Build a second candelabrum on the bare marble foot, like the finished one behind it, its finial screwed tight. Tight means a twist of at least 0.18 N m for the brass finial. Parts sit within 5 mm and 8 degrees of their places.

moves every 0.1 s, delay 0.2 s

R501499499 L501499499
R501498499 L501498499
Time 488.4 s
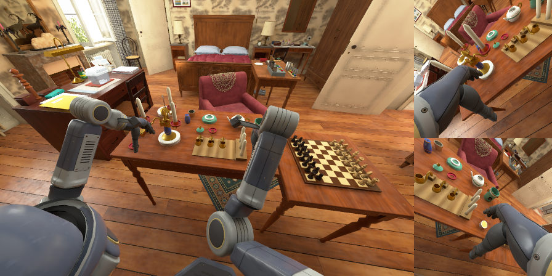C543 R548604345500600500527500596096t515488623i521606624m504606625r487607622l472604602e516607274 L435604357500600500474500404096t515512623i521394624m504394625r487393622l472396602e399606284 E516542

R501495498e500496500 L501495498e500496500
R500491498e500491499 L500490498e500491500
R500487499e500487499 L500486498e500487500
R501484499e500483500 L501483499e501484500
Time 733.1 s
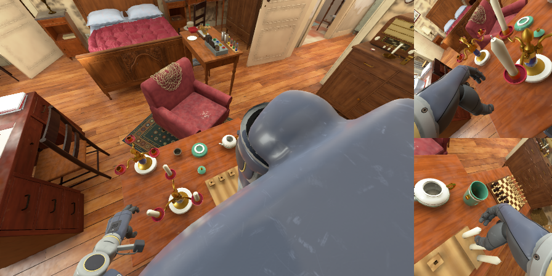C558 R566686337491598482564520575034t515522624i524572625m506571625r490540566l479539560e529631252 L427670252500600500525500403065t515494624i524413626m506413625r490460566l478461560e497621189 E455557

R498521495
R498517496
R499514497t500504500i500497500m500496500
R499511497t500505500i500496500
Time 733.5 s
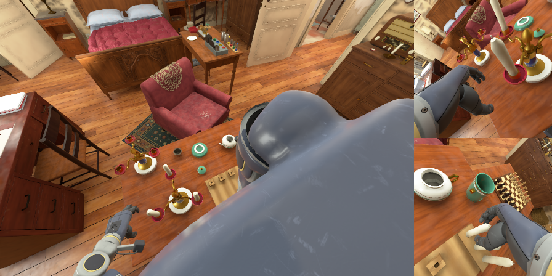C558 R565696335491598482564519575034t515522624i524572625m506571625r490540566l479539560e528631251 L427670252500600500525500403065t515494624i524413626m506413625r490460566l478461560e497621189 E455557

R499508497m500496500
Rt500501500i500501500m500499500
Rt500507498i500497499m500496499r500500498l500500499
Rt500504500i500496500m500495500r500500499l500500499
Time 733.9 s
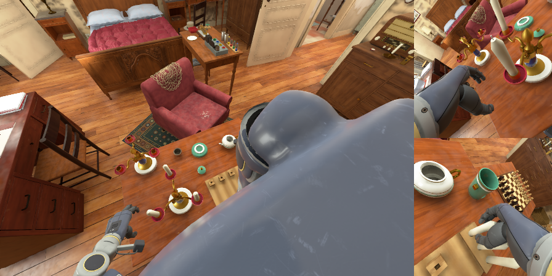C558 R565700334491598482564519575026t515527624i524568625m506567625r490540566l479539560e528630250 L427670252500600500525500403065t515494624i524413626m506413625r490460566l478461560e497621189 E455557

R500500500i500497500l501500500
Rt500501501i500498501m500496501r500500501l500500501
Rt500503500i500497500m500495500
Rt500499500i500496500m500499500
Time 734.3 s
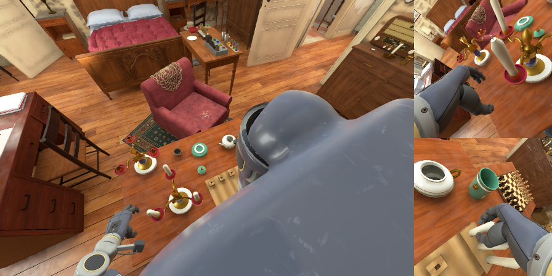C558 R565700334491598482564519575018t515531624i524565625m506562625r490540566l479539559e528630251 L427670252500600500525500403065t515494624i524413626m506413625r490460566l478461560e497621189 E455557

Ri500495500m500501500
hold
Ri500496500
Ri500495500
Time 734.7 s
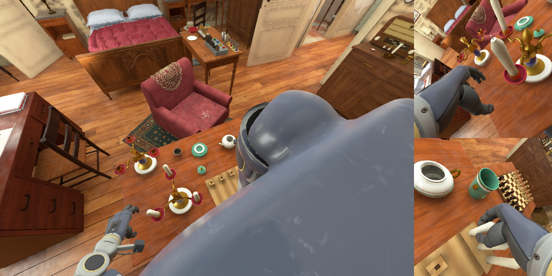C558 R565700334491598482564519575017t515529624i524560625m506562626r490540566l478539560e528630251 L427670252500600500525500403065t515494624i524413626m506413625r490460566l478461560e497621189 E455557

Rt500504499i500499499m500497499
Rt501510498i499498499m500495498r500500498l501500498
Rt501512497i499497499m500495498r500500497
Ri499495498m499495498r500500497l501500497
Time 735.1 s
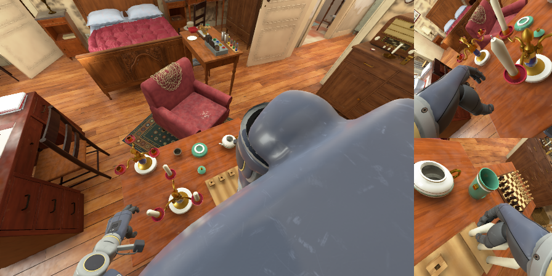C558 R565700334491598482564519575014t515530624i524559625m507560625r490540566l479539560e528630251 L427670252500600500525500403065t515494624i524413626m506413625r490460566l478461560e497621189 E455557

Rt501511497i499493498m499494498r500500497
Rt501513496i499493497m499493497r500500497l501500497
Rr500500497
Rt502514495i498492497m500493497r500500497l500500498
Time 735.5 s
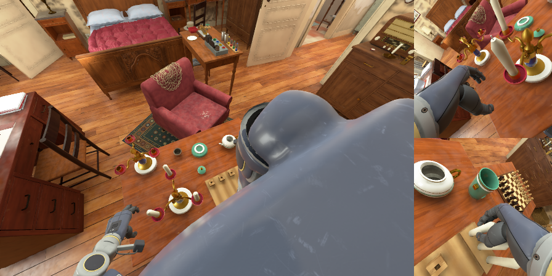C558 R565700334491598482564519575012t515532624i524558625m506560625r490540562l479539556e528630251 L427670252500600500525500403065t515494624i524413626m506413625r490460566l478461560e497621189 E455557

R500498499t502514496r500500497l500500498
R500493499501500500500
R500487499502500499500r500501498l500501498
R499479499502499499500
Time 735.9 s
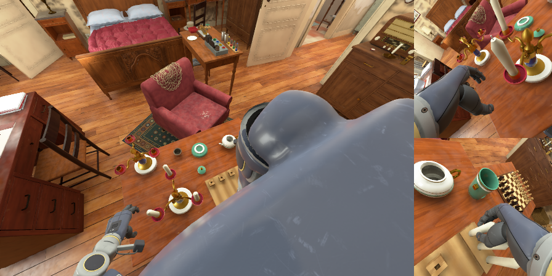C558 R565698334491598483564519575012t515532624i523558625m506560625r491540559l479539553e528630250 L427670252500600500525500403065t515494624i524413626m506413625r490460566l478461560e497621189 E455557

R496474500502498499500
R486474501502495499500r499501499l500501499
R474476502502491499500
R464477502502489499500t502515495r499501499l500501499
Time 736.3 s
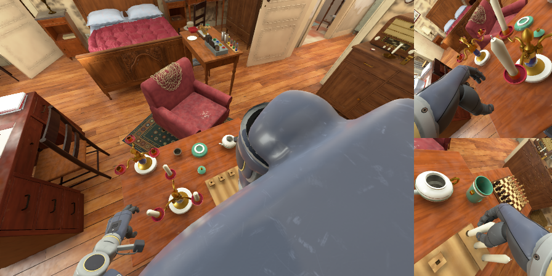C558 R562688335494599486561515578012t515532624i523558625m506560625r490541557l479541552e529629246 L427670252500600500525500403065t515494624i524413626m506413625r490460566l478461560e497621189 E455557

R457478503502487500500t502517494i499491497m500492496r500502499
R454479502502486500500t501515495i499492497m500493497
R453481501502487500500t501514496i499492498
R452482500502487500500
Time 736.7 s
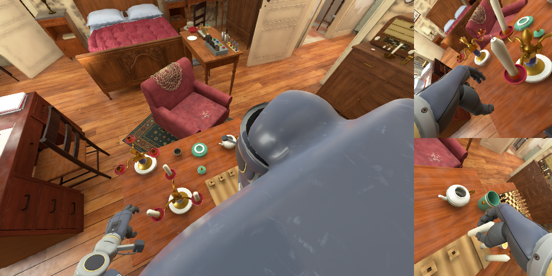C558 R544678336497599488545512589012t515532624i524558625m506560625r490543556l478542551e533626240 L427670252500600500525500403065t515494624i524413626m506413625r490460566l478461560e497621189 E455557

R451482499502486500500
R451483499502486500500t502515495i498492497
R452483499502486500500t502518494m499492496
R452484498502486501500t503520493i498490496m499491496
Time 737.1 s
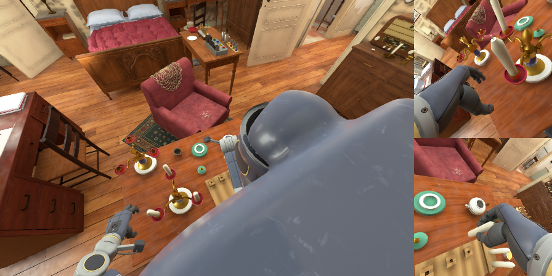C558 R523671336500600491526509596012t515532624i524558625m506560625r490543556l478542551e538625240 L427670252500600500525500403065t515494624i524413626m506413625r490460566l478461560e497621189 E455557

R451484497502486501500t502517495i498491497
R451484496502486501500t502514496i498493497m500493497
R451485495502486501500t502516495i498492497m500492497
R451485495502486501500t502514496i498493498m500493498
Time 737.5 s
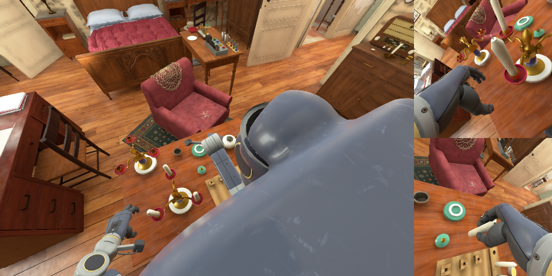C558 R501663335502600494504505600012t515532624i524558625m506559625r490543556l478542551e541628247 L427670252500600500525500403065t515494624i524413626m506413625r490460566l478461560e497621189 E455557

R452486494501486501500
R451486493501486501500i498492497m500493497
R451486493502487501500
R452486492502487502500
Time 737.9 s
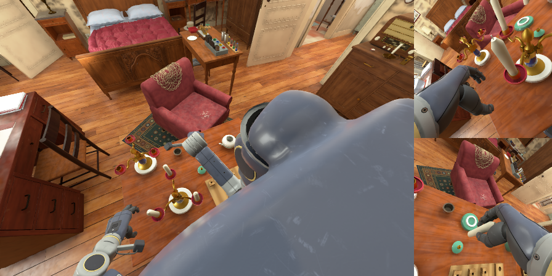C558 R479657333502600497483503598012t515532624i523558626m506559626r490543556l478542551e539633261 L427670252500600500525500403065t515494624i524413626m506413625r490460566l478461560e497621189 E455557

R452486491502486502500i499493497
R452487491501486501500
R452487490500486501500
R452487490500486500500t502517494i498492497m500493496
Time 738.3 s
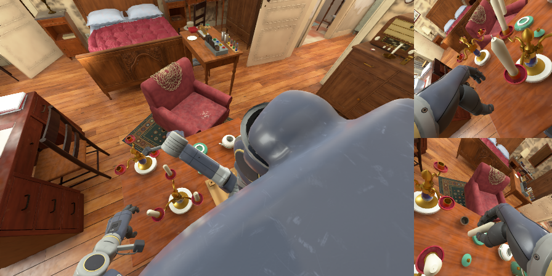C558 R457651329500600500462500593012t515532624i524558625m506559625r490543556l478542551e532635278 L427670252500600500525500403065t515494624i524413626m506413625r490460566l478461560e498621189 E455557

R451488489500486500500t503519494i498491497m499492496
R451489488500486501500t503521493i498490497m499491496
R452489487499486501500i498489496
R453490487499486501500m500490496
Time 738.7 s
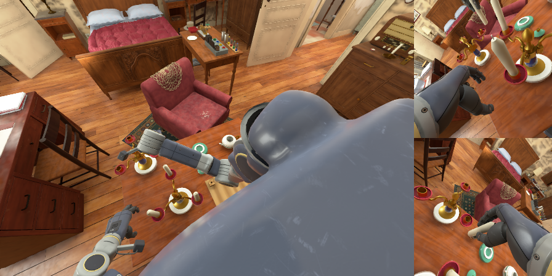C558 R435646325501600501443500582012t515532624i523558625m506559625r490543556l478542551e519632294 L427670252500600500525500403065t515494624i524413626m506413625r490460566l478461560e498621189 E455557

R453491486500486501500e468483523
R452493485500486501500
R452494485500487501500
R454497485500487501500
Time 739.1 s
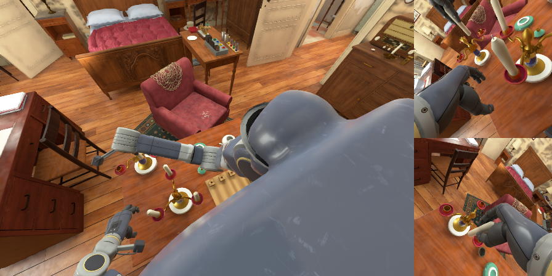C558 R414643319501600500427501568011t515532624i523558625m506559625r490543556l478542551e504624304 L427670251500600500525500403065t515494624i524413626m506413625r490460566l478461560e498621189 E455557

R458500485500487501500
R465505486500489501500
R473509488500491501500
R483513492500493501500
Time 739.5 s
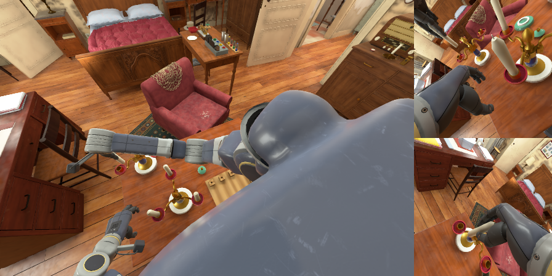C558 R395643312501600500415501553011t515532624i523558625m506559625r490543556l478542551e491616306 L427670251500600500525500403065t515494624i524413626m506413625r490460566l478461560e498621189 E455557

R491514496500495501500
R496513498500497501500
R500510499t501514496i499492497m500493497
hold
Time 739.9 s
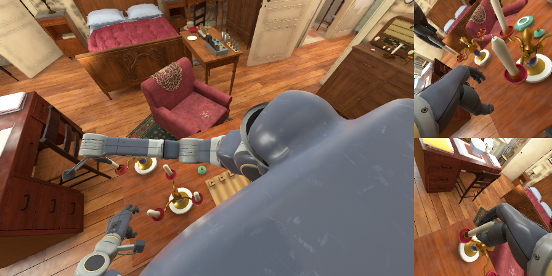C558 R389649310500600500411500546011t515532624i523558625m506559625r490543556l478542551e489615305 L427670251500600500525500403065t515494624i524413626m506413625r490460566l478461560e498621189 E455557

R502501500
hold
hold
hold
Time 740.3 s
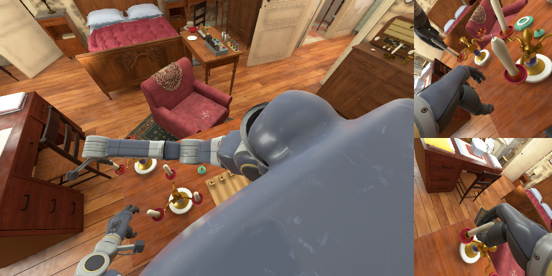C558 R389650310500600500411500546012t514532624i524558625m506559625r490543556l478542551e489616305 L427670251500600500525500403065t515494624i524413626m506413625r490460566l478461560e498621189 E455557

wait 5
R502499499
hold
Rt503515496
hold
hold
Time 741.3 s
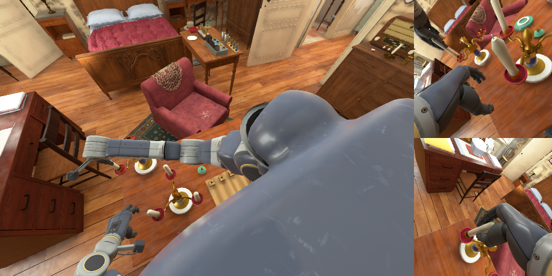C558 R389650310500600500411500546012t515532624i524558625m506559625r490543556l478542551e489616305 L427670251500600500525500403065t515494624i524413626m506413625r490460566l478461560e498621189 E455557

R501501499500500499500
R501503498500500498500
R501504498
R501505498
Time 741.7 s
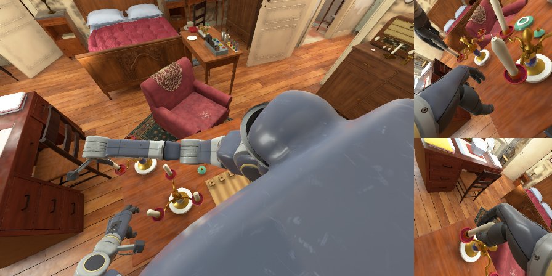C558 R389651309502600500411501546012t515532625i524558625m506559625r490543556l478542551e489616305 L427670251500600500525500403065t515494624i524413626m506413625r490460566l478461560e498621189 E455557

R501505499
R501504499
hold
hold
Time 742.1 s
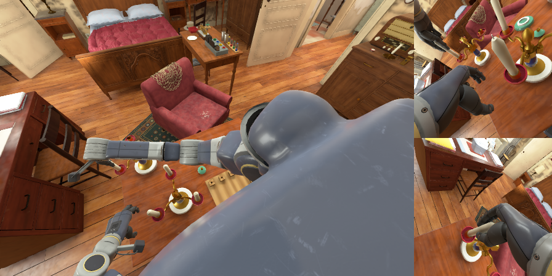C558 R389653309502600500411502546012t515532625i524558625m506559625r490543556l478542551e489616304 L427670251500600500525500403065t515494624i524413626m506413625r490460566l478461560e498621189 E455557

R501499500
hold
hold
R501503500t502518494i498491497m499492496
R501507500t503524490i497488495m499489494
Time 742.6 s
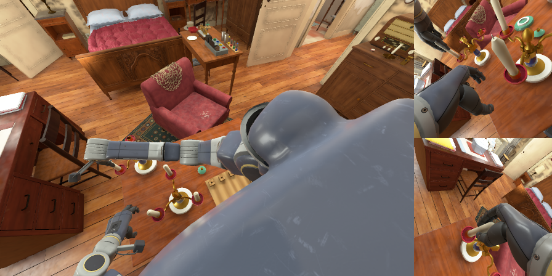C558 R389654309502600500411502546012t515532625i524558625m506559625r490543556l478542551e489616304 L427670251500600500525500403065t515494624i524413626m506413625r490460566l478461560e498621189 E455557

R502510499t503525490
R502511499t504528488i497486494m500487494
R502511500t504531486i497484493m499485493
R502510500t504534484i497482492m499483492
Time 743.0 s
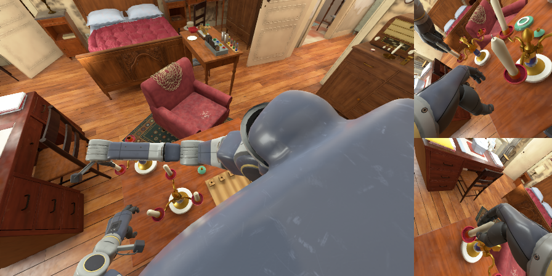C558 R389656309502600500411501546011t515533624i523558625m506559625r490543556l478542551e489617304 L427670252500600500525500403065t515494624i524413626m506413625r490460566l478461560e498621189 E455557

R502509500500500499500
R502508500
hold
hold
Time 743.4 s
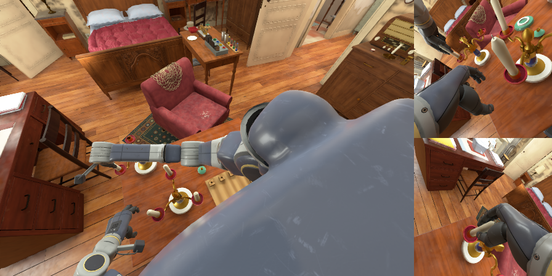C558 R389659310502600500411501546010t515533624i524558625m505559625r490543556l478542551e489617304 L427670252500600500525500403065t515494624i524413626m506413625r490460566l478461560e498621189 E455557

hold
hold
R503507500
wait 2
R503503500t502517494i498491497m500491496
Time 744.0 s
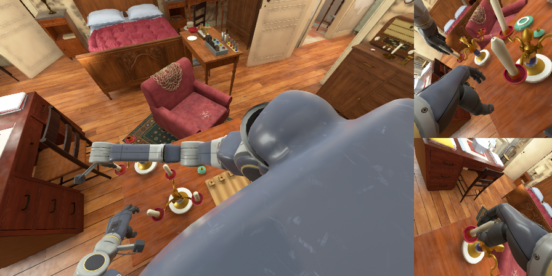C558 R388659310501600501411501546010t515534624i524557625m505559625r490543556l478542551e489617304 L427670252500600500525500403065t515494624i524413626m506413625r490460566l478461560e497621189 E455557

R503500500t500499500i500499500m500499500
R502500501t500499500i500501500m500501500
Rt500498500i500503500m500503500
Rt500498500i500504500m500504500
Rt500493500i500509500m500508500r500499502l500499501
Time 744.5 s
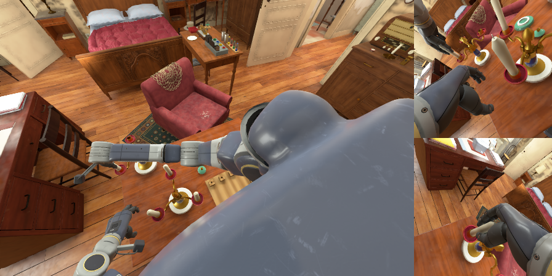C558 R389659309502600500411502546014t515531624i525559625m505560625r490543556l478542551e490617304 L427670252500600500525500403065t515494624i524413626m506413625r490460566l478461560e498621189 E455557

Rt500493500i499509500m500507500r500497503l501497503
R501499499t500495500m501505500r500498506l501498505
Rr500499504l500499503
R501495499t500498500i500502500m501502500l500500502
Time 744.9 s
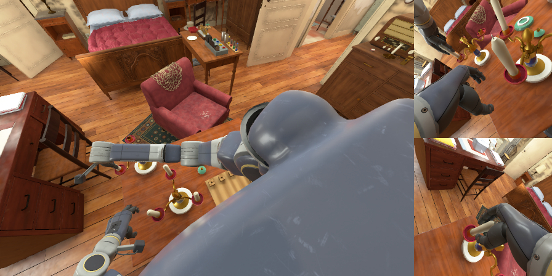C558 R389659310502600500411502546029t515524624i524568625m505568625r490541558l479539553e490617304 L427670251500600500525500403065t515494624i524413626m506413625r490460566l478461560e498621189 E455557

R501488499m500502500r500500502l500500502
R501478500500500501500
R501470500r500500502l501500502e497493507
R501466500500500501500r500500502l501500502e495491508
